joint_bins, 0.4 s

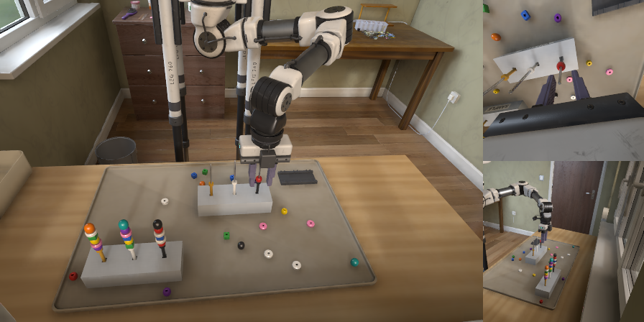R joints -68 103 96 114 -100 -80 -44, 683 94 890, 0 0 -100, 0 100 0, 32. Torso joints 614. Base. Camera 1180 -34 1366, -76 12 -63, 11 99 5

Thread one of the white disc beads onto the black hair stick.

163 118 140 71 131 128 150 81 129 128 128 128
